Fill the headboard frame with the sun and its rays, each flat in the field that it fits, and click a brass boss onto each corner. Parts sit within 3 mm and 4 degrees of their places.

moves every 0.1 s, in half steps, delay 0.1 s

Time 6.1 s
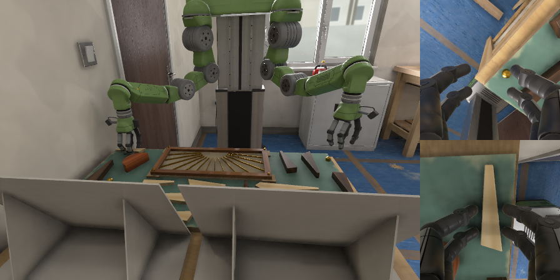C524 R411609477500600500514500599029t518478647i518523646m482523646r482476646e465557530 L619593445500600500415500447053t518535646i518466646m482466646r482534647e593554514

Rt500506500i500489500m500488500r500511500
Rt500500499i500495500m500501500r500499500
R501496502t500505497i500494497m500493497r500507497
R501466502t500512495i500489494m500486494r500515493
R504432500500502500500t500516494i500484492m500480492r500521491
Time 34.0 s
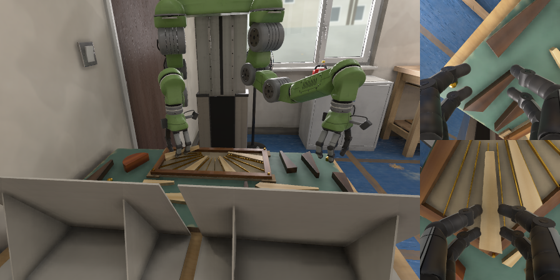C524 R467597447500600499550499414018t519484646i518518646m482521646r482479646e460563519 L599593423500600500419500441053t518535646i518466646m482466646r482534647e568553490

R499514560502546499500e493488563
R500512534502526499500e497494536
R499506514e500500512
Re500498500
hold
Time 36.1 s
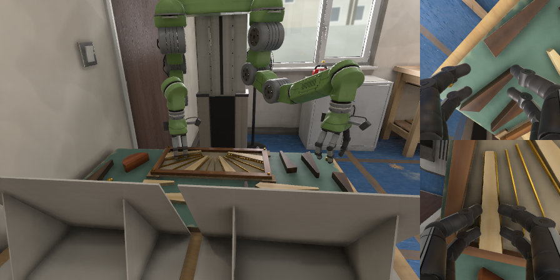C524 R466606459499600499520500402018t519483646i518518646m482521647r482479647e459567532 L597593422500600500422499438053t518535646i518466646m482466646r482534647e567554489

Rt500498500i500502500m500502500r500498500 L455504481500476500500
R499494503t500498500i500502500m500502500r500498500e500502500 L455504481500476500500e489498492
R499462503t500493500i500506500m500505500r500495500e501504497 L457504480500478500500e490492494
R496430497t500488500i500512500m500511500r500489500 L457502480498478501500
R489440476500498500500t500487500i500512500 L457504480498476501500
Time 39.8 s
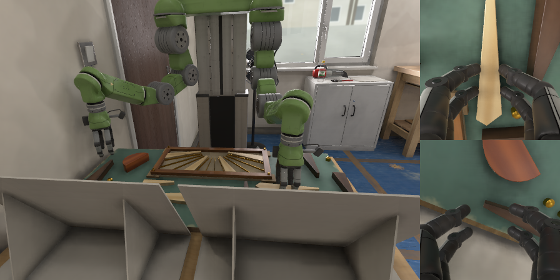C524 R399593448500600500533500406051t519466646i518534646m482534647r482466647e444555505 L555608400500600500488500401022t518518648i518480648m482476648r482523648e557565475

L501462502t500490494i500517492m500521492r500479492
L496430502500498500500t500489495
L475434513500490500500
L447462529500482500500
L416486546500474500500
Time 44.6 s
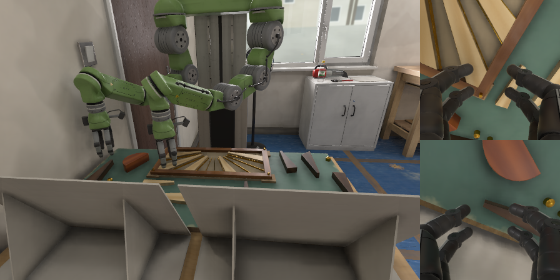C524 R399594448500600500533500406051t519466646i518534646m482534647r482466647e444555505 L458596426502600501527501404045t519530646i518469646m482469647r482530647e514553474

L467520448497540504500
L482538471497522504500
L494546489
L502536499
hold
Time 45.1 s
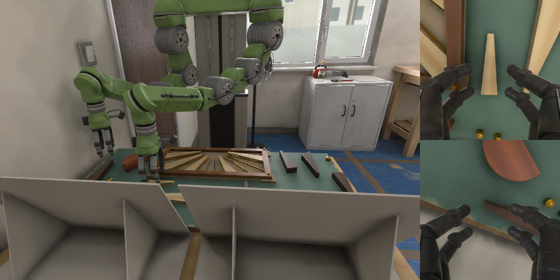C524 R399594448500600500533500406051t519466646i518534646m482534647r482466647e444555506 L451603413501600501498501400045t519530646i518469646m482470647r482530647e507546465

Le503482505
Re499502498 L504498503498500501500e501482502
hold
hold
L502516504t500498501i500502501m500503500r500497500
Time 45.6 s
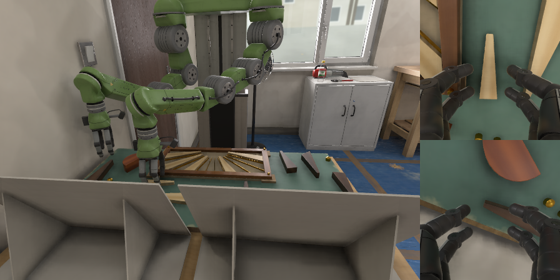C524 R399593448500600500533500406051t519466646i518534646m482534647r482466647e444555505 L451605413500600500498500400045t519530646i518469646m482470647r482530647e507545466

L500526504t500493501i500508501m500509500r500491500
L502522504500502500500t500489500i500512500m500512500r500488500
L502508504t500488500i500512500m500512500r500488500
Lt500487500i500512500m500512500r500487500
Lt500498499i500503499m500504499r500496499
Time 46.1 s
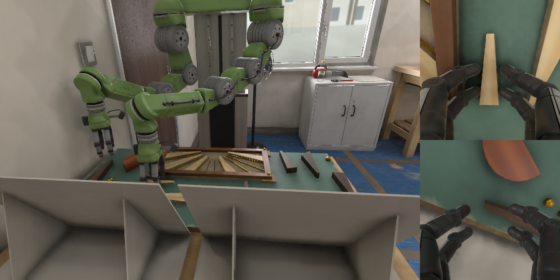C524 R399594448500600500533500406051t519466646i518534646m482534647r482466647e444555505 L451609413500600500497500400023t519519647i518480647m482480647r482520647e507546466

Lt500498498i500506497m500509496r500491496
L504496503t500494495i500513493m500516492r500484492
L504462503t500491495i500514493m500517492r500481492
L506428503500496500500t500492496i500512495m500516493r500482493
L522432511500480500500t500492497i500511496m500516494
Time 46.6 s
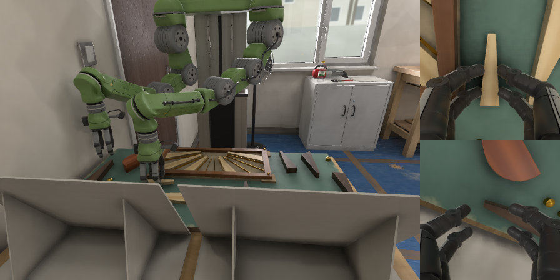C524 R399594448500600500533500406051t519466646i518534646m482534647r482466647e444555505 L451607414500600500497500400014t519516645i518486645m482482646r482519646e508546466

L544462522500462500500
L568486533500438500500
L583494539502422499500
L592498543502414499500
L595498544502414499500
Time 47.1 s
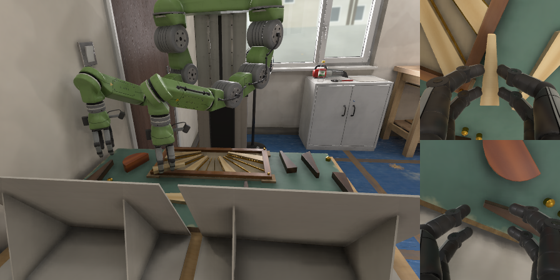C524 R399594448500600500533500406051t519466646i518534646m482534647r482466647e444555505 L462597419499600499536500407014t519515645i518486645m482482646r482519646e517552473

L593500545502416499500
L592500543504418498500
L592500543504420498500
L592500543504424498500
L577508537502438499500
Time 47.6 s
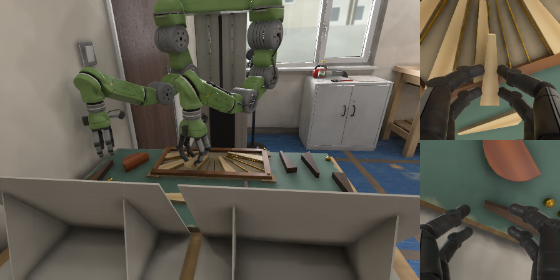C524 R399594448500600500533500406051t519466646i518534646m482534647r482466647e444555505 L486597430499600499589501455014t519515645i518486645m482482646r482519646e534562485

L560514526501454497500
L534512516501476497500
hold
L503502501502498499500
hold
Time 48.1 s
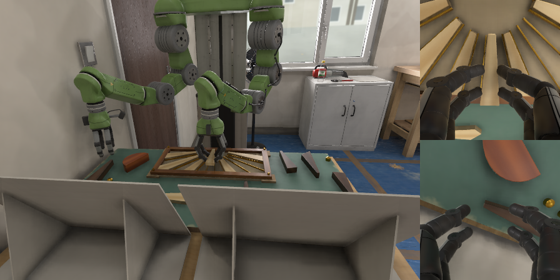C524 R399593448500600500533500406051t519466646i518534646m482534647r482466647e444555505 L498599436500600499599500487014t519515645i518486645m482482646r482519646e542565493

L501502502
L502516504
L502530504497500499500e504516507
L502528499e504512507
L500520496e501506502
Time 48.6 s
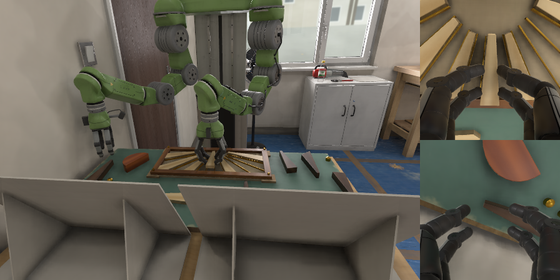C524 R399593448500600500533500406051t519466646i518534646m482534647r482466647e444555505 L498603436500600500599500487014t519515645i518486645m482482646r482519646e542567493

L499512494e499504498
L501508497e502502499
L503504501e503500501
L503502501
hold
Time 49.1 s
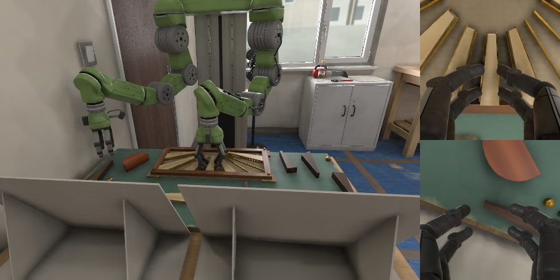C524 R399594448500600500533500406051t519466646i518534646m482534647r482466647e444555505 L497606435500600499599499487014t519515645i518486645m482482646r482519646e542568493

hold
L503502501t500495498i500508497m500512496r500486495
L503504501t500498499i500503499m500504498r500495498
Lt500501500i500499500m500499500r500501500
Lt500501500i500499500m500499500r500501500
Lt500502500i500498500m500499500r500502500
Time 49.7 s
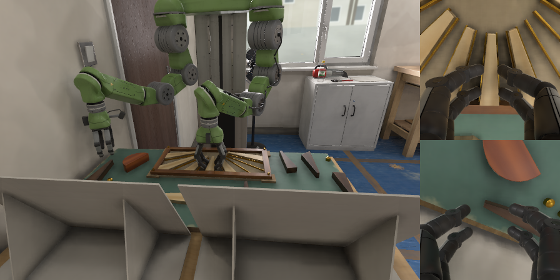C524 R399593448500600500533500406051t519466646i518534646m482534647r482466647e444555505 L497606435500600499599500487016t519516645i518485645m482481646r482520646e543568493

L503494501t500502500i500498500m500498500r500502500
L501460502t500505500i500494500m500495500r500505500
L504430498501496502500t500506501i500493501m500495500
L509440475501474502500t500505501i500493501r500503500
L518472445503448501500t500503501
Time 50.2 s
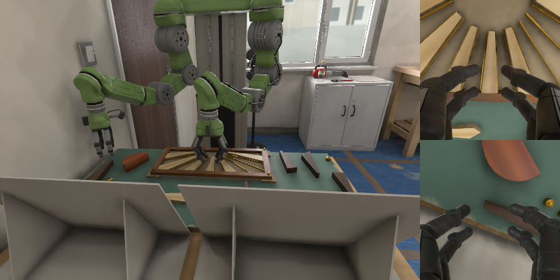C524 R399594448500600500533500406051t519466646i518534646m482534647r482466647e444555505 L498598434500600499599500490029t519523646i518478646m482475646r482525646e542563493

L524492411502424499500t500502501m500500501
L533498389500410500500
L536498378500404500500
L537498377498408501500
L537496377497414499500
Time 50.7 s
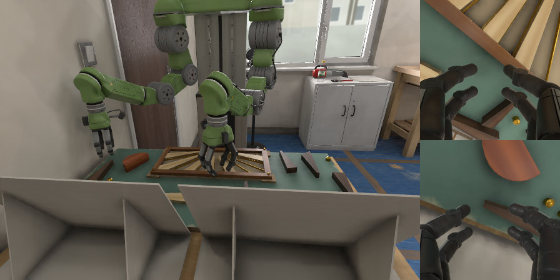C524 R399594448500600500533500406051t519466646i518534646m482534647r482466647e444555505 L504596412500600501586499551034t519525647i518475646m482475647r482525646e538561475

L537496377496418500500
L537496377496422500500
L537498380496428502500
L531508399496442502500
L522518424496460502500
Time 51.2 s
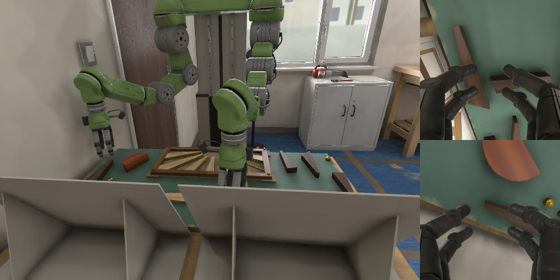C524 R399593448500600500533500406051t519466646i518534646m482534647r482466647e444555506 L514596377500600502527498596035t519525647i518475646m482475647r482526646e536553450

L512528459496480500500
L506530485
L501522502
L500508504496500502500
hold
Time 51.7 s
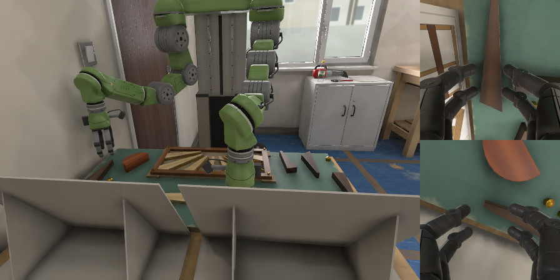C524 R399593448500600500533500406051t519466646i518534646m482534647r482466647e444555506 L516603370500600501514499599035t519525647i518475646m482475647r482526646e537547443

hold
L499514503t500503500i500497501m500497500r500502501
L498526505t500504500i500496501m500496500r500504501
L498522505i500496500r500503500
hold
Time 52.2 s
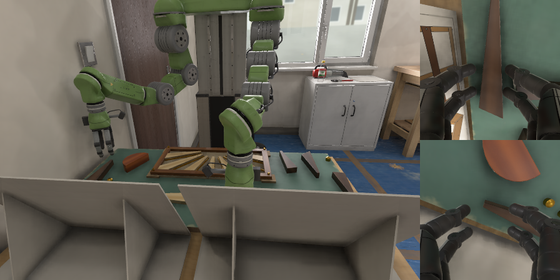C524 R399594448500600500533500406051t519466646i518534646m482534647r482466647e444555506 L516606370500600500514500599040t519528647i518472647m482472647r482528647e537548444

hold
Lr500501500
Lt500497500i500503500m500504500r500498500
Lt500491500i500508500m500509500r500492500
L502496504t500488500i500512500m500513500r500488500
Lt500488500i500512500m500513500r500488500
L501498502t500489500i500512500m500501499r500501500
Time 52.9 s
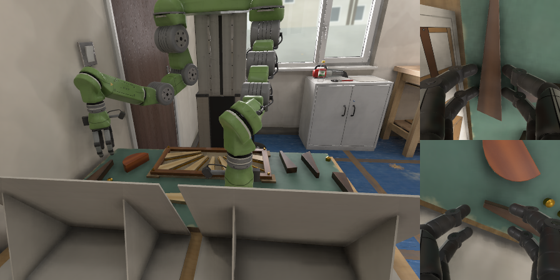C524 R399593448500600500533500406051t519466646i518534646m482534647r482466647e444555506 L515606370500600500514500599028t519521647i518477646m482477647r482523647e537548444

Lt500497499i500503499m500509497r500493498
L502494504t500492496i500510495m500517493r500485494
L504462503t500487493i500517491m500524490r500477491
L500430504500502500500i500518492m500524491r500477491
L491432521500512500500t500487494
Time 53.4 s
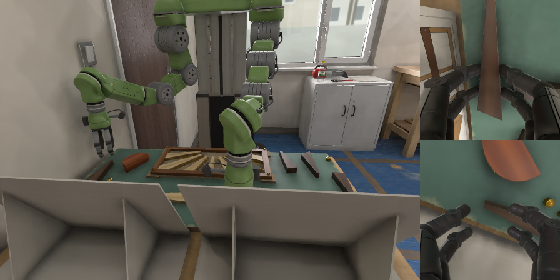C524 R399594448500600500533500406051t519466646i518534646m482534647r482466647e444555505 L516604370500600500514500599021t519518647i518481646m482478647r482522647e537548444

L478460544500526500500m500523491
L465484565500544500500
L455494580502560499500
L449498590502568499500
L447498591502572499500
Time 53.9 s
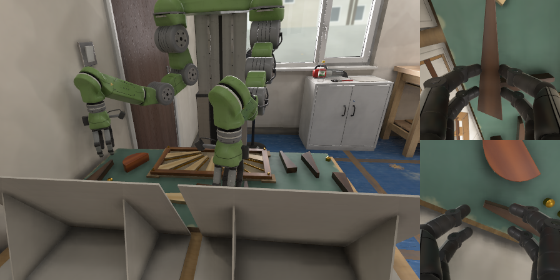C524 R399593448500600500533500406051t519466646i518534646m482534647r482466647e444555506 L509595381500600499541501591020t519517646i518482646m482479647r482522647e535554451

L449498590502574499500
L449498590502576499500
L449500590502578499500
L449500590502580499500
L449498590502584499500
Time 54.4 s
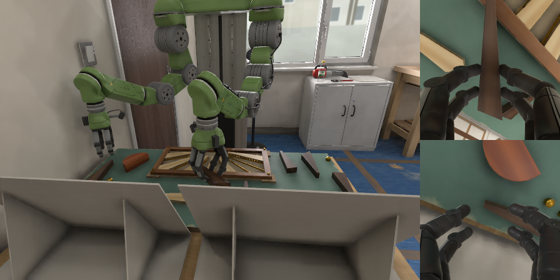C524 R399594448500600500533500406051t519466646i518534646m482534647r482466647e444555505 L495595404500600499588500548020t519517646i518482646m482479647r482522647e531560467

L449498590502586499500
L449498590501588502500
L448500588501588502500
L450498587502588499500
L450498587502590499500
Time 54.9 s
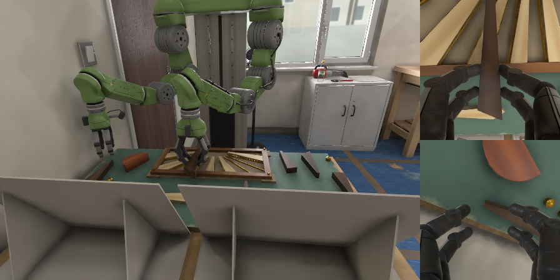C524 R399594448500600500533500406051t519466646i518534646m482534647r482466647e444555505 L482595426500600499597500474020t519517646i518482646m482479647r482522647e529560480

L451498589502592499500
L451502586500590500500
L460508572501576502500
L471514555501558502500
L485510531503532501500
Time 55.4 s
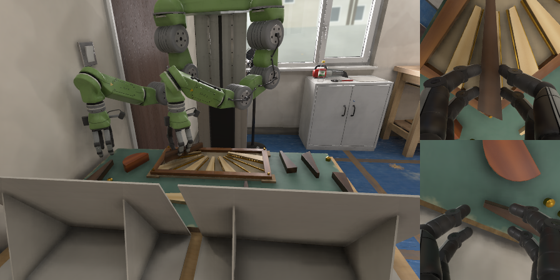C524 R399594448500600500533500406051t519466646i518534646m482534647r482466647e444555505 L469595447500600499551499414020t519517646i518482646m482479647r482522647e527559490

L495504512500512500500
L501498502
hold
hold
hold
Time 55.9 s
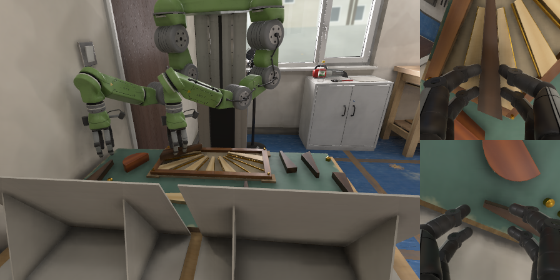C524 R399594448500600500533500406051t519466646i518534646m482534647r482466647e444555505 L466597450500600500538499407020t519517646i518482646m482479647r482522647e527559492

L504516503499500503500
L505532502500500504500e511520503
L503532501e509514504
L496518497
L495512498
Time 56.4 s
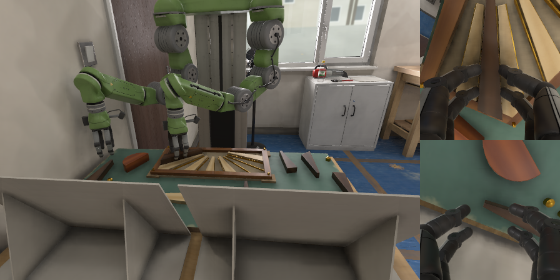C524 R399593448500600500533500406051t519466646i518534646m482534647r482466647e444555505 L467602450499600500538500408020t519517646i518482646m482479647r482522647e528562492

L497510499
hold
hold
hold
L499504503t500491496i500513495m500517494r500483494
L499506503t500497499i500505499m500506499r500494499
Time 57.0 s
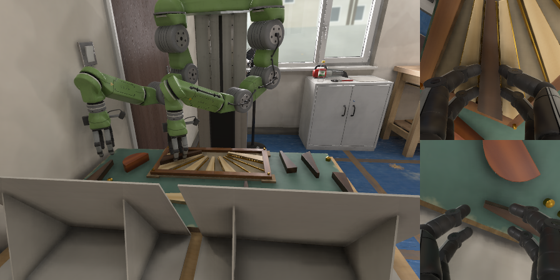C524 R399593448500600500533500406051t519466646i518534646m482534647r482466647e444555505 L466604450498600500538500408020t519517646i518482646m482478647r482522647e528563492

Lt500501500i500499500m500499500r500501500
Lt500501500i500499500r500501500
L500506500t500502500i500498500m500498500r500501500
L501500502t500502500i500498500m500497500r500502500
L501472502t500507500i500494500m500494500r500505500
L501444497500502500500t499513500i500487500m500488500r500512500
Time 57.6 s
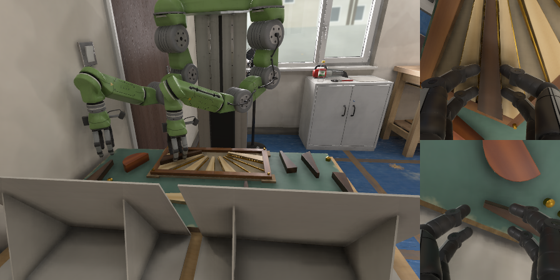C524 R399594448500600500533500406051t519466646i518534646m482534647r482466647e444555505 L466603450499600500538500408026t519521646i518479646m482476647r482525647e528563492

L503450471499504498500t499514501i500487501m500489500r500512500
Re500502500 L505478443501508497500m500493500r500507500e481460465
L505496406501514497500t500504500
L503498380500522500500
L504500366500528500500
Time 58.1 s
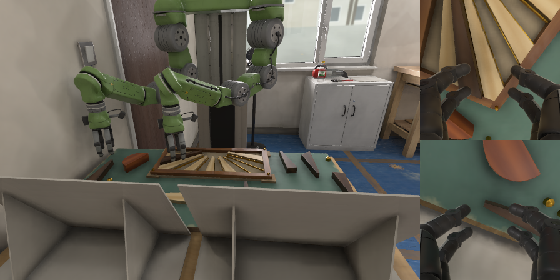C524 R399593448500600500533500406051t519466646i518534646m482534647r482466647e444556505 L466596436500600500531500405054t518535647i518465647m482465647r482536647e524554485

L506498365498532501500
L507496366496538502500
L507498371496540502500
L506508390496538502500
L504522416496534502500
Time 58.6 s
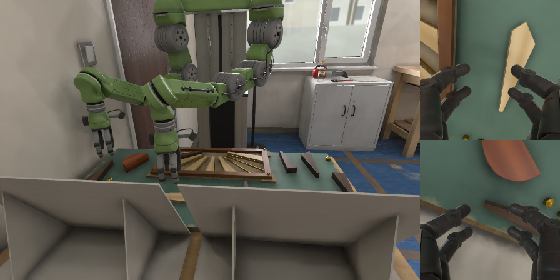C524 R399593448500600500533500406051t519466646i518534646m482534647r482466647e444556505 L467596402501600502500502400054t518535646i518465647m482465647r482536647e516542463

L502540453496522502500
L500546484
L501536502
L502512504
hold
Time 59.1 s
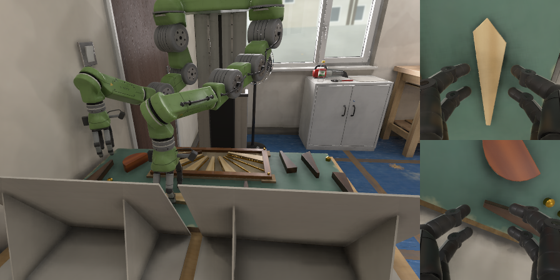C524 R399594448500600500533500406051t519466646i518534646m482534647r482466647e444556506 L467605393501600501487501401054t518535646i518465647m482465647r482536647e513538455

hold
hold
hold
L502514504t500495500i500506500m500506500r500494500
L502526504t500489500i500512500m500511500r500489500
L502522504t500488500i500512500m500512500r500488500
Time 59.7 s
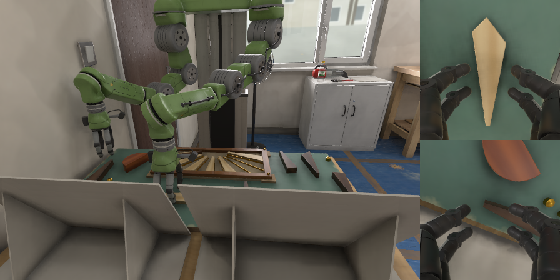C524 R399594448500600500533500406051t519466646i518534646m482534647r482466647e444556505 L467606393500600500487500401053t518535646i518466647m482465647r482535647e514539455

Lt500488500i500513500m500513500r500488500
L504500503t500488500i500513500m500513500r500488500
Lt500502500i500501500m500513500r500488500
Lt500496498i500507497m500504498r500497498
L503496501t500490496i500514495m500510495r500491496
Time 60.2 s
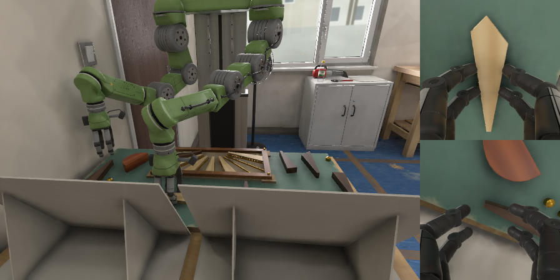C524 R399593448500600500533500406051t519466646i518534646m482534647r482466647e444556505 L467608394501600500487500401032t518524648i518475648m482480648r482520648e513539455

L503464501t500485495i500521492m500516492r500484493
L506428503498502501500t500484495i500521493m500518493r500482493
L525432516499504503500t500485495
L548460533500506500500m500516494
L575486550502514499500
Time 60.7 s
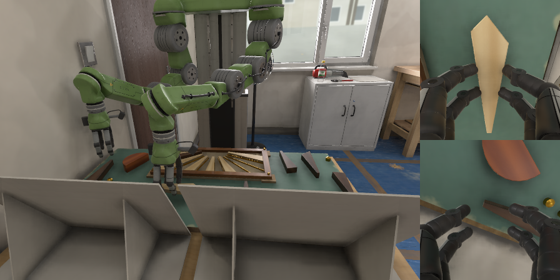C524 R399594448500600500533500406051t519466646i518534646m482534647r482466647e444556505 L468599394499600499486499401031t518523647i518477647m482481646r482520646e516539457

L592494559502522499500
L602500565502526499500
L602500565502528499500
L600500566503532496500
L600500566503534496500
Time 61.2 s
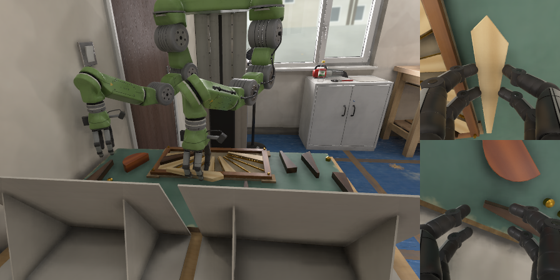C524 R399593448500600500533500406051t519466646i518534646m482534647r482466647e444556505 L488597407499600499471499404031t518523647i518477647m482481646r482520646e532550473

L600500566501538497500
L602500565502540499500
L603500567504544498500
L599502564504544498500e549508573
L584508554501538497500e538516561
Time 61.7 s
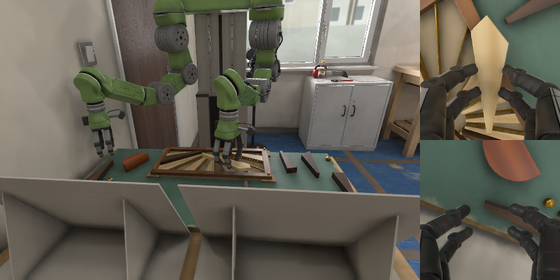C524 R399593448500600500533500406051t519466646i518534646m482534647r482466647e444556505 L515597425499600499439499421031t518523647i518477647m482481646r482520646e548553493

L563514541501528497500e526514547
L536512524
hold
L504500503502502499500
hold
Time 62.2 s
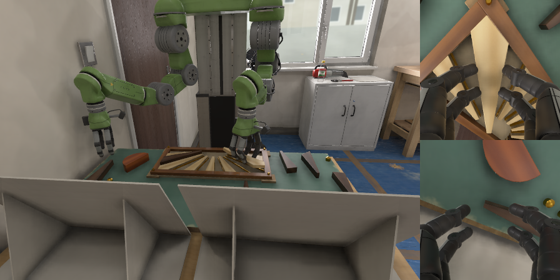C524 R399593448500600500533500406051t519466646i518534646m482534647r482466647e444556505 L528599434500600499424499435031t518523647i518477647m482481646r482520646e554556504

hold
L500516504499500498500
L498532505
L501532502
L505518497
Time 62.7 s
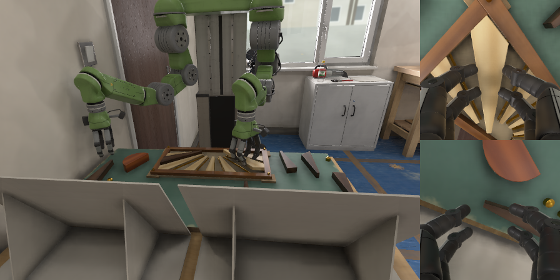C524 R399593448500600500533500406051t519466646i518534646m482534647r482466647e444556505 L528602434501600500424500435031t518523647i518477647m482481646r482520646e554558504

L505512497
L504510500
L503506501
hold
hold
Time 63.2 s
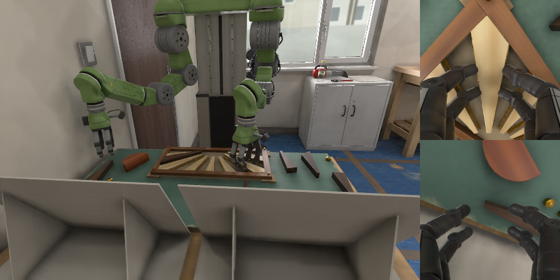C524 R399593448500600500533500406051t519466646i518534646m482534647r482466647e444556505 L529606433500600500424500435031t518523647i518477647m482481646r482520646e554559504

hold
Lt500492498i500510497m500508497r500491497
L503504501t501500500i500501500m500501500r500499500
Lt500501500i500499500m500499500r500501500
Lt500502500i500499500m500499500r500502500
Lt500502500i500498500m500498500r500502500
L501494502t500502500i500497500m500498500r500502500
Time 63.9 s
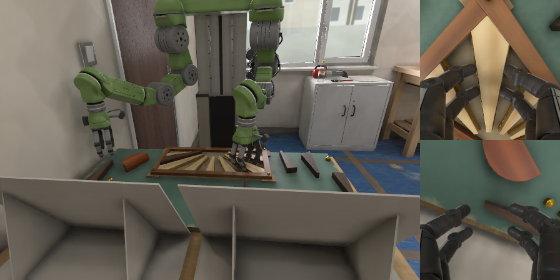C524 R399593448500600500533500406051t519466646i518534646m482534647r482466647e444556505 L529606433500600500424500435035t518526647i518475647m482479647r482522646e554560504

L501462502t500508500i500492500m500489500r500510500
L504430498t500509500m500489500r500511500
L519440480500488500500t500505500r500509500
L539472458501474502500i500498500r500504500
L560494431501458502500m500499500r500501500
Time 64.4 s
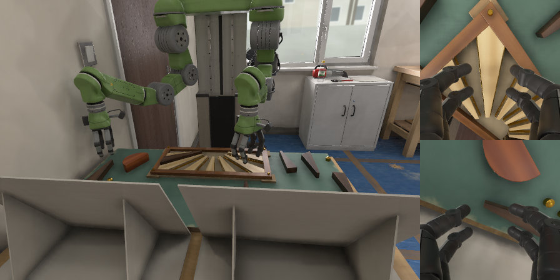C524 R399593448500600500533500406051t519466646i518534646m482534647r482466647e444556505 L531596431500600500427500431051t518534647i518467647m482468647r482533647e554554502

L576498410500450500500
L583500402500446500500
L585498401499448498500
L584498404499458498500
L584498404497466499500
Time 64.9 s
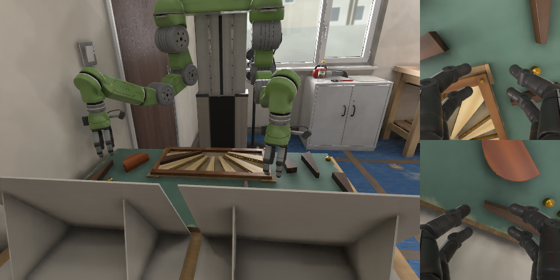C524 R399593448500600500533500406051t519466646i518534646m482534647r482466647e444556505 L551596407500600501463501407051t518533647i518467647m482467647r482533647e555553484

L584498404497472499500
L582500405497476499500
L569510419497482499500
L553520439495490498500
L528530469495496498500
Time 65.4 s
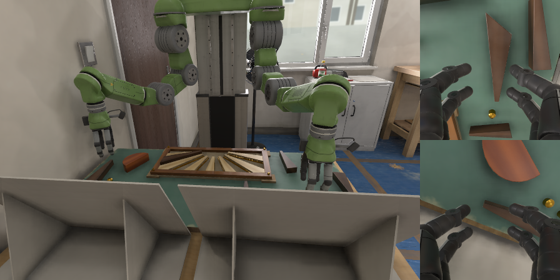C524 R399593448500600500533500406051t519466646i518534646m482534647r482466647e444556505 L570598385499600502483502401051t518533647i518467647m482467647r482533647e562548461

L509530491
L498520501
hold
hold
L501500502
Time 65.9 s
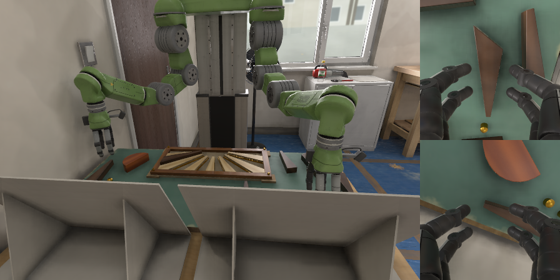C524 R399593448500600500533500406051t519466646i518534646m482534647r482466647e444556505 L572602382500600500484500401051t518533647i518467647m482467647r482533647e564550458

L501500502
hold
L499506503t500494500i500506500m500506500r500494500
L502520504t500488500i500512500m500511500r500489500
L502526504t500487500i500513500m500512500r500488500
